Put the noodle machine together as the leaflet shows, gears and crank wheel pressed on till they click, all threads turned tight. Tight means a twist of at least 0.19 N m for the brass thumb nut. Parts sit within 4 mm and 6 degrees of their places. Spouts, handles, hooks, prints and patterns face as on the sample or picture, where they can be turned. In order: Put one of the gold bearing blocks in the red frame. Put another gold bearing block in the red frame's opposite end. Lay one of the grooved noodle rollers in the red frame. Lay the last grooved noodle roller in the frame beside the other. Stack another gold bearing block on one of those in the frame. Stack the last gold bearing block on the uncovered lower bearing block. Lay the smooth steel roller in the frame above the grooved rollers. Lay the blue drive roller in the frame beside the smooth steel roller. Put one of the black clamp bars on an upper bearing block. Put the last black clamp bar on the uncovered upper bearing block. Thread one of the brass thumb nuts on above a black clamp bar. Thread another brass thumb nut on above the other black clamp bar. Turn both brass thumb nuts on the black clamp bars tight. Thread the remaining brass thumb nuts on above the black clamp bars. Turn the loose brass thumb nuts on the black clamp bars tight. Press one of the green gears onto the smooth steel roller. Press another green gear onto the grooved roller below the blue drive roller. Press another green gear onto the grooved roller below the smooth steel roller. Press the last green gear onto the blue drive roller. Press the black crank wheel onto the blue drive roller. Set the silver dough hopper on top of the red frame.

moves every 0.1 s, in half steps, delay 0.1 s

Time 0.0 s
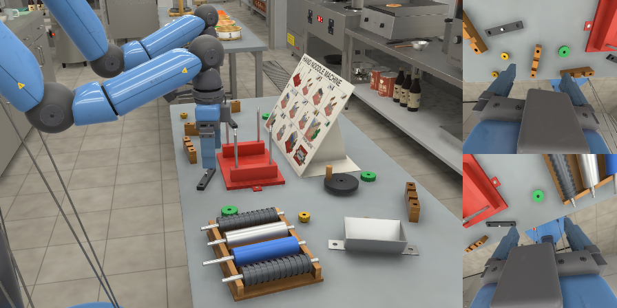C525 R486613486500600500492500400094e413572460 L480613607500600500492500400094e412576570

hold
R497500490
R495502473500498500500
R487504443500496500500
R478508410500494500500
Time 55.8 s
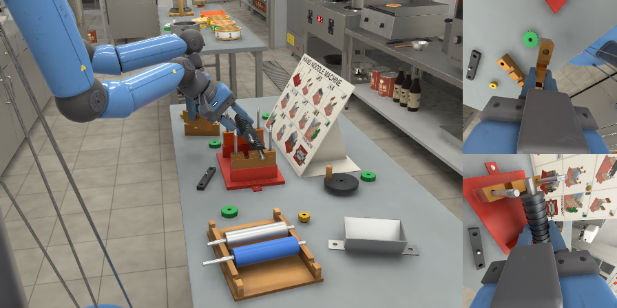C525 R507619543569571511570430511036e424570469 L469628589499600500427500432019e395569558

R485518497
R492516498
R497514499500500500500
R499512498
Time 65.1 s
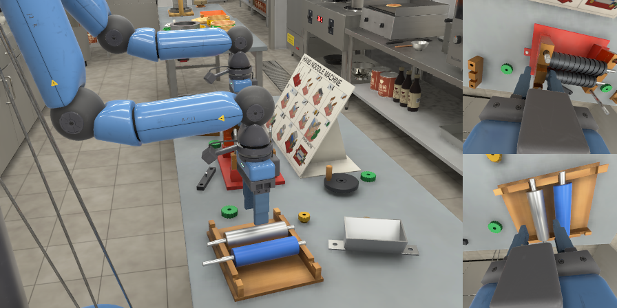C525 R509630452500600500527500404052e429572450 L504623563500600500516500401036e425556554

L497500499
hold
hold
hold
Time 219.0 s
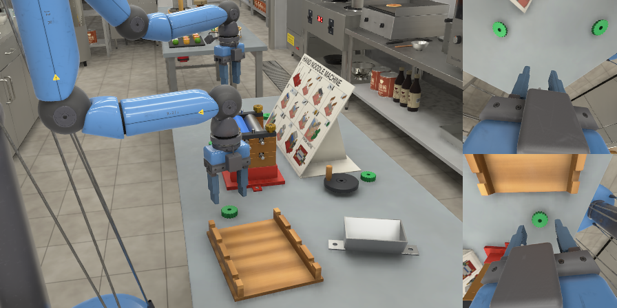C525 R495639485500600500410500457060e419573461 L497614631500600500424500436040e428554591

hold
L499500498
hold
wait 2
R500512500
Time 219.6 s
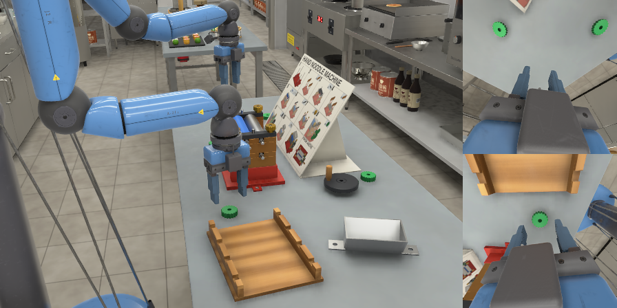C525 R495639485500600500410500457060e419573461 L496614631500600500423500436040e428554590

R498524501
R499534503500498500500
R501540502
R500534500
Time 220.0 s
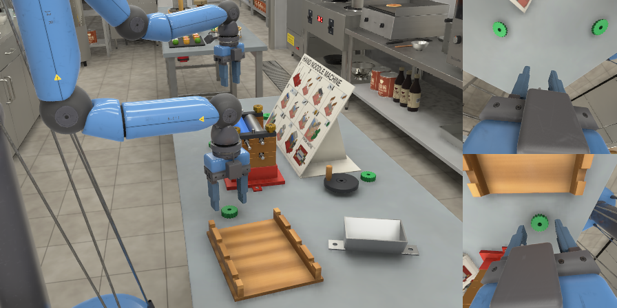C525 R495645486500600500410500456060e419573462 L496614631500600500423500436040e428554590

R500526500
R500514500
hold
hold
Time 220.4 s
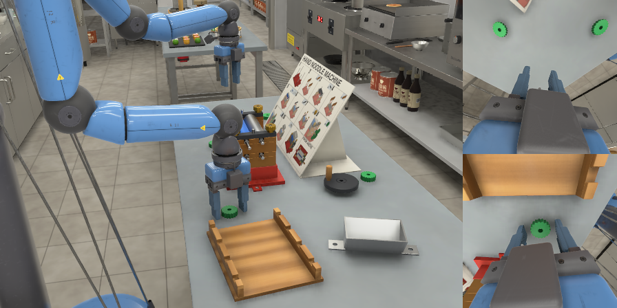C525 R495650486500600500410500456060e421573462 L496614631500600500423500436040e428554590

R497500499500500500460
R500500500500500500460
R500498500500500500460
hold
R500500500500500500460
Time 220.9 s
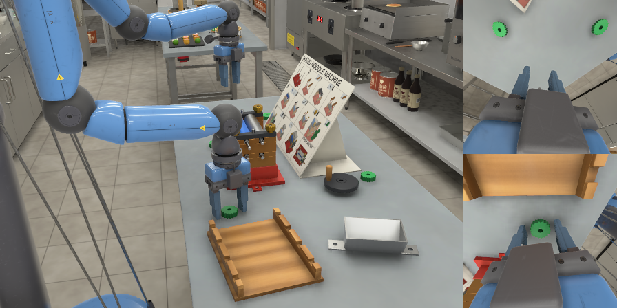C525 R495650486500600500410500456050e421573462 L496614631500600500423500436040e428554590

R500500500500500500463
hold
hold
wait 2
R500482500
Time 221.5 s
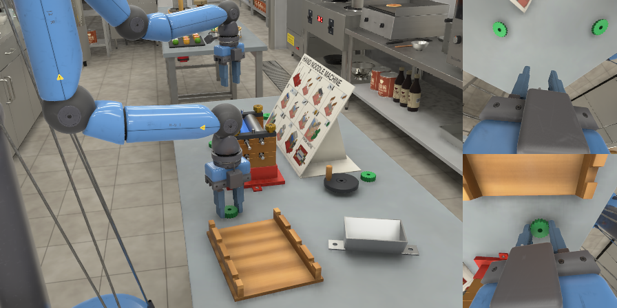C525 R495650486500600500410500456036e421573462 L496614631500600500423500436040e428554590

R501462502503500501500
R513438511523494504500
R526420522546486505500
R536416528560482506500
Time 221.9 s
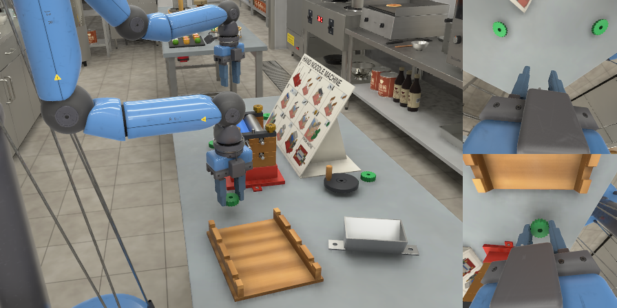C525 R497640488499599512412504454036e420573462 L496614631500600500423500436040e428554590

R537418530565480506500
R540418531567480502500
R539418529568482499500
R539416526567484497500
